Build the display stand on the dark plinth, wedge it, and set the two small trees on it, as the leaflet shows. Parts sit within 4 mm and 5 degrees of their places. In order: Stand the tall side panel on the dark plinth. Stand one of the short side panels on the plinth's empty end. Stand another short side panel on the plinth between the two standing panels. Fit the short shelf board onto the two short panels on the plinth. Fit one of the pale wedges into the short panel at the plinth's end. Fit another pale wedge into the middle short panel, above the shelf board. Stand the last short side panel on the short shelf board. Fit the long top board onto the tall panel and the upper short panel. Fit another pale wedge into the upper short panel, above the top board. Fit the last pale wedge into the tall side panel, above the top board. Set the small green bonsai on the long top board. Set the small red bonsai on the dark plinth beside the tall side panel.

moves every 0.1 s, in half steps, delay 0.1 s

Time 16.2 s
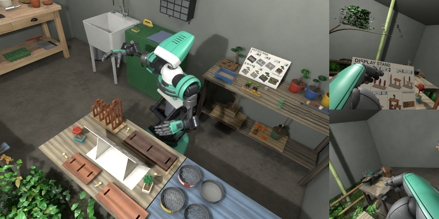C544 R428709573464548420407474527096t515488623i521606624m504606625r487607622l472604602e442736672 L521755472417545532550536579096t515512623i521394624m504394625r487393622l472396602e581810527

hold
B500501500
B499504500
B497509501
B495514501
B494519501
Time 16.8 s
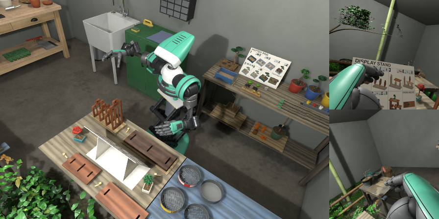C544 R428709572464548420407475527096t515488623i521606624m504606625r487607622l472604602e443736671 L522755471417545532550536579096t515512623i521394624m504394625r487393622l472396602e582810526

B493523501
B491527502
B490531502
B489535502
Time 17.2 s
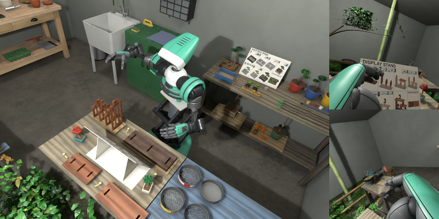C544 R436709566464549420407474526096t515488623i521606624m504606625r487607622l472604602e450736665 L530755465417545531549536579096t515512623i521394624m504394625r487393622l472396602e590810520

B488538502
B486541503
B485545503
B484548503
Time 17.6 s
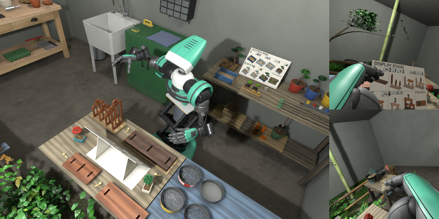C544 R450709556465549420407474526096t515488623i521606624m504606625r487607622l472604602e463736655 L544755456416545531549536579096t515512623i521394624m504394625r487393622l472396602e604810511

B484550503
B483552504
B483554504
B482555504
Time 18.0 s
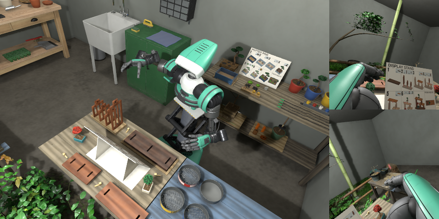C544 R467709543465548420407474525096t515488623i521606624m504606625r487607622l472604602e479736642 L563755444416545530548536580096t515512623i521394624m504394625r487393622l472396602e622810499

B482556503
B481556504
B482557504
B482556504
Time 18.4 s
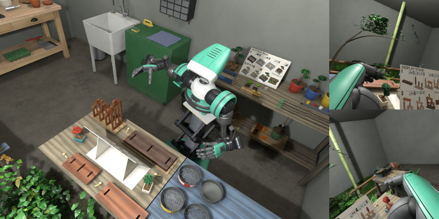C544 R487709528466549419406474524096t515488623i521606624m504606625r487607622l472604602e498736627 L584755430416545529547536580096t515512623i521394624m504394625r487393622l472396602e642810486

B482556503
B482555503
B483554504
B483552504
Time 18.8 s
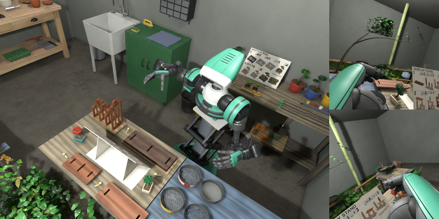C544 R508709513467549419406474523096t515488623i521606624m504606625r487607622l472604602e518736613 L605755416415545528546536581096t515512623i521394624m504394625r487393622l472396602e663810473

B484549503
B485547503
B486544503
B486541503
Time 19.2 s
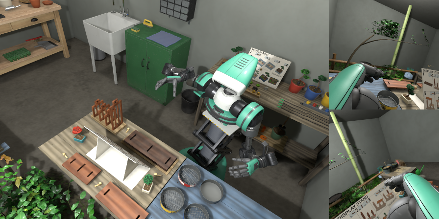C544 R526708500468549419406474522096t515488623i521606624m504606625r487607622l472604602e535736600 L625755404415545528546536581096t515512623i521394624m504394625r487393622l472396602e681810462

B488537502
B489534502
B490530502
B491526502
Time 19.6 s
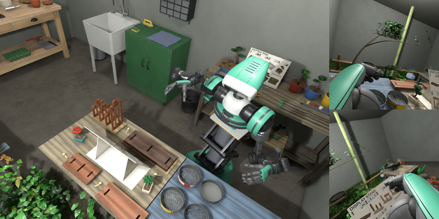C544 R540708491468548419406474521096t515488623i521606624m504606625r487607622l472604602e548736590 L640755395415545527545536582096t515512623i521394624m504394625r487393622l472396602e696810453

B493522501
B495517501
B496513501
B498508501
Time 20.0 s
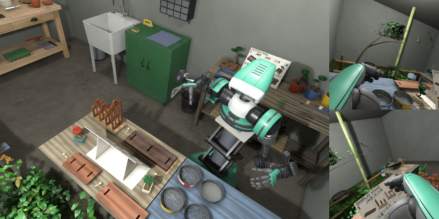C544 R549708485468549418406474521096t515488623i521606624m504606625r487607622l472604602e556736585 L648755390415545527545536582096t515512623i521394624m504394625r487393622l472396602e704810448

hold
hold
hold
hold
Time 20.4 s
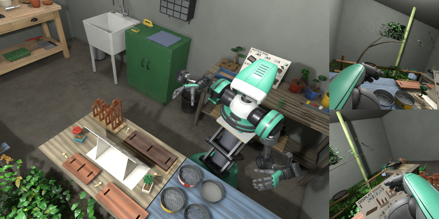C544 R550709483469549418406474521096t515488623i521606624m504606625r487607622l472604602e558736583 L650755389415545527545536582096t515512623i521394624m504394625r487393622l472396602e706810447

hold
hold
R475510511501504498500t500505501i500495501m500494500r500495500l500496502 L487492475
R448520525499506496500t500511501i500489501m500489500r500489500l500492504 L472486451
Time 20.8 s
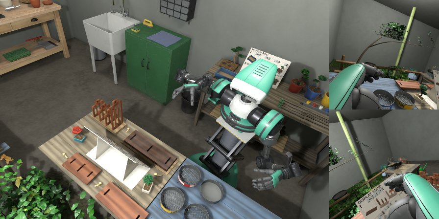C544 R550709484469548418406474521096t515488623i521606624m504606625r487607622l472604602e558736583 L650755389415545526545536582096t515512623i521394624m504394625r487393622l472396602e706810447

R420530537500508494500t500511501i500488501m500488500r500488500l500492504 L461480432
R410536544498510493500t500512500i500488500m500488500r500488500 L460480430
R402540548498514493500t500512500i500489500m500488500r500488500l501494503 L466482436
R402540548498514493500t500512500i500489500m500488500r500488500l501490503 L474486451
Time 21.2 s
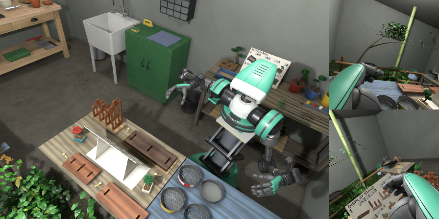C544 R536714490466550420406478526077t515500624i521592626m504593625r488593622l472596606e565738596 L643752377415545527545536582096t515512623i521394624m504394625r487393622l472396602e705805436

R400540547501512492500t500513500i500489500m500488500r500488500l500486502 L486492472
R400540547501512492500t500511500i500489500m500488500r500488500l500486501
R400540547500514494500t500510500i500488500m500488500r500488500l500489500 L500498500
R400540547500514494500t500509500i500494500m500495500r500495500l500490500
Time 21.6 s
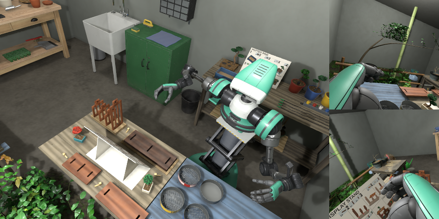C544 R516722499463551423407483534047t515516624i521578626m504578625r488578622l472581609e573737604 L640750370415545527545536582096t515512623i521394624m504394625r487393622l472396602e704803430

R400540547498514493500t500502500i500495500m500495500r500495500l500496500
R400540547499512491500t500503500l500497500
R400540547500512494500t500502499i500497499m500498499
R401540545500514494500t501512498i500493499m500497499
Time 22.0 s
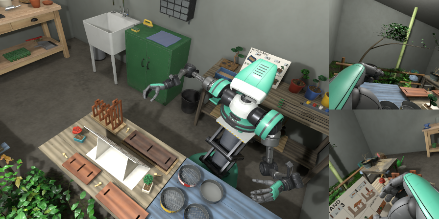C544 R495731509459553426410488542033t515522624i521570626m504570625r488570622l472573609e574737606 L640750370415545527545536582096t515512623i521394624m504394625r487393622l472396602e704803430

R401540545500514494500t500501500i500499500m500499500l500499500
R399538545499514491500t500506499i500497500m500498500
R399540545501514492500t499496501i500503501m500501501
R401538543500512494500i500503500
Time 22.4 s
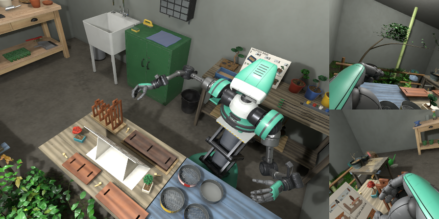C544 R474739518455555430413493550024t515528624i521566625m504568625r488569622l472572609e570739602 L640750370415545527545536582096t515512623i521394624m504394625r487393622l472396602e704803430

R408536541500512494500i500503500
R419532536499512496500e474512464
R436524527499510496500
R453516520499506497500
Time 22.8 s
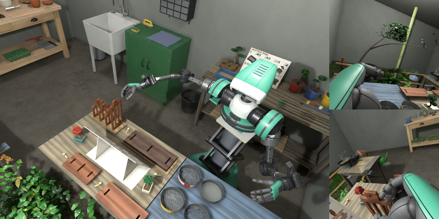C544 R455747527453558433417498556028t515525624i521569625m504569626r488569622l472571609e564744595 L640750370415545527545536582096t515512623i521394624m504394625r487393622l472396602e704803430

R474510508499504497500
hold
hold
hold
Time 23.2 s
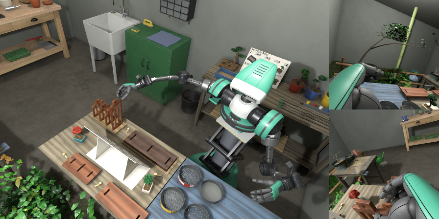C544 R448749530452558434419500559029t515525624i521569625m504569626r488569622l472571609e562744591 L640750370415545527545536582096t515512623i521394624m504394625r487393622l472396602e704803430

hold
hold
R500498500
R500496500
hold
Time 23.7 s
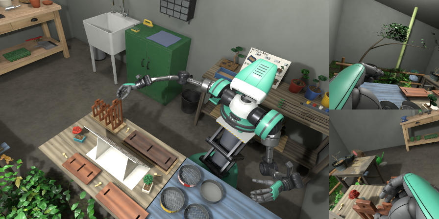C544 R449749530452558434419499559029t515525624i521569625m504569626r488569622l472571609e562744591 L640750370415545527545536582096t515512623i521394624m504394625r487393622l472396602e704803430

hold
hold
R489510490
R477520480500502500500
R471526472
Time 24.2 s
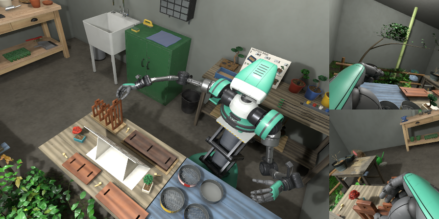C544 R447750529452558434419499559029t515525624i521569625m504569626r488569622l472571609e561745590 L640750370415545527545536582096t515512623i521394624m504394625r487393622l472396602e704803430

R474526470499502502500
R479524474
R484520478
R491510489
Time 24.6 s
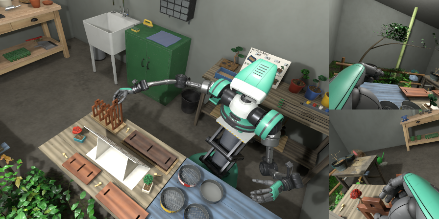C544 R442755523450557435420499560029t515525624i521569625m504569626r488569622l472571609e558747583 L640750370415545527545536582096t515512623i521394624m504394625r487393622l472396602e704803430

R497504495
hold
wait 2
Rt501507500i500493500m500493500
Rt502516499i501487497m500493501
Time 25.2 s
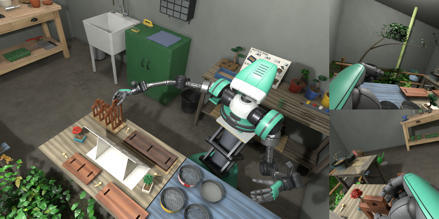C544 R441756522450557435420499560028t515525624i521569625m504569626r488569622l472571609e557748581 L640750370415545527545536582096t515512623i521394624m504394625r487393622l472396602e704803430

Rt502516498i500487496m500493500
Rt502515498i500488496m500491499
Rt502515496i499488495m500491497
Rt502520494m500492498
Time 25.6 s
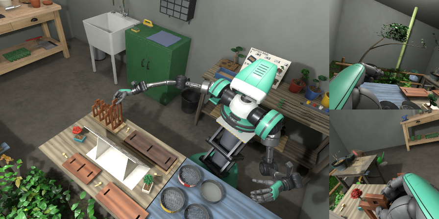C544 R441756522450557435420499560006t516538624i522558623m504559626r488569622l472571609e557748581 L640750370415545527545536582096t515512623i521394624m504394625r487393622l472396602e704803430

Rt502524491m500490496
Rt502525490m501489495
Rt501525490
Rt501526489
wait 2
R500476500
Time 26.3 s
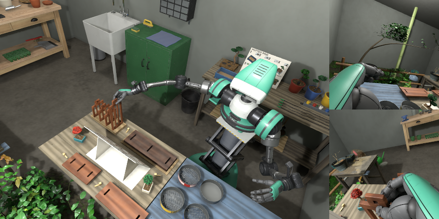C544 R441756522450557435420499560004t516539625i522559623m504558626r488569622l472571609e557748581 L640750370415545527545536582096t515512623i521394624m504394625r487393622l472396602e704803430

R500452500
R500430500500498500500
R500426500500496500500
R500430500498496499500
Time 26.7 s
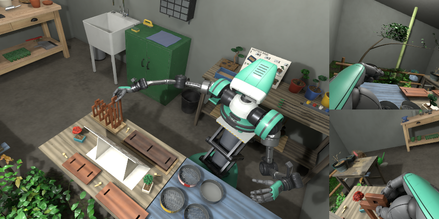C544 R441749522451558435420499560004t516539625i522559623m504558626r488569622l472571609e556746579 L640750370415545527545536582096t515512623i521394624m504394625r487393622l472396602e704803430

R500446500498496499500
R500468500
hold
R502498501
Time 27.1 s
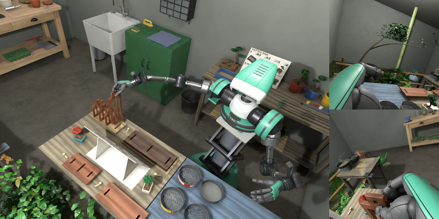C544 R441738522453557433418500557004t516539625i522559623m504558626r488569622l472571609e555743576 L640750370415545527545536582096t515512623i521394624m504394625r487393622l472396602e704803430

hold
hold
hold
hold
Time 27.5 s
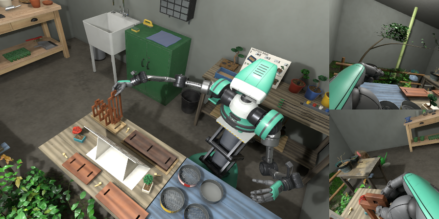C544 R441738522453557433418500557004t516539625i522559623m504558626r488569622l472571609e555743577 L640750370415545527545536582096t515512623i521394624m504394625r487393622l472396602e704803430

R502494501 L500496500
R501480503e501484498 L502484501e511484499
R501464503e503468497 L502468501e518466502
R504448501e506454496 L504452501e524450504
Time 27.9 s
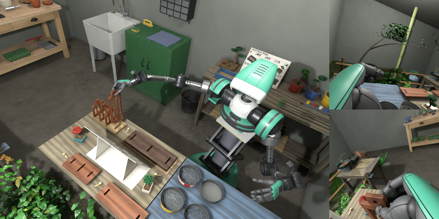C544 R441735522453557433418500558004t516539625i522559623m504558626r488569622l472571609e555742576 L640748370415545527545536582096t515512623i521394624m504394625r487393622l472396602e704802430

R506442502e505448491 L503444503e523444501
R502442501e505446491 L502444501e520444498
R500450500e504450493 L500452500500500500500e516448501
R499460497e504454493 L501458498e513452504
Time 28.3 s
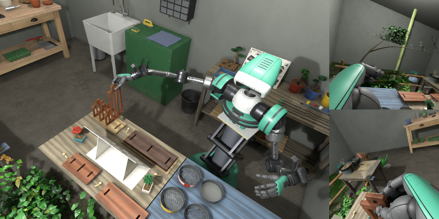C544 R442724523453557433418500557004t516539625i522559623m504558626r488569622l472571609e556731575 L640737371415545527545537582096t515512623i521394624m504394625r487393622l472396602e709791429

R498460499e506454496 L500458500e511452506
R500456500e506452496 L500456500e511452504
R502456501e506452496 L500460500e511452504
R500458500e506454496 L500460500e511454506
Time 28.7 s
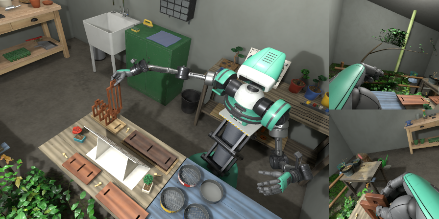C544 R442715522453557433418500557004t516539625i522559623m504558626r488569622l472571609e557722573 L640728371415545527545537582096t515512623i521394624m504394625r487393622l472396602e711781430

R500462500e504452495 L500460500e511452506
R498462499e503452497 L500460500e511452504
R499466497e505454497 L501466498e513454506
R500478500e504464499 L500480500e512464508
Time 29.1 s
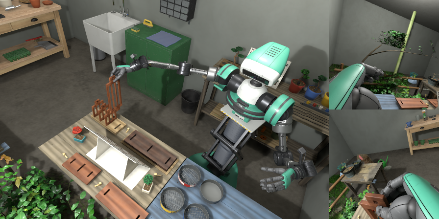C544 R441707522453557433418500557004t516539625i522559623m504558626r488569622l472571609e558712573 L640720370415545527545537582096t515512623i521394624m504394625r487393622l472396602e714771431

L500492500e510480508
hold
R500500500
hold
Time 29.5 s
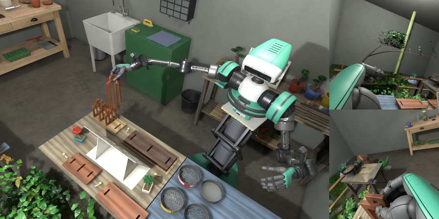C544 R441706522453557433418500557004t516539625i522559623m504558626r488569622l472571609e558707573 L640718370415545527545537582096t515512623i521394624m504394625r487393622l472396602e715766432

hold
R525504483
R549514466
R571524450
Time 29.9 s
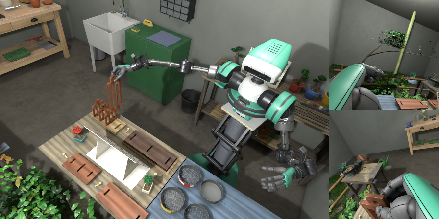C544 R444707520453557433418500558004t516539625i522559623m504558626r488569622l472571609e559708574 L640718370415545527545537582096t515512623i521394624m504394625r487393622l472396602e715766432

R583528441502498501500
R591532433
R595534430
R595532430
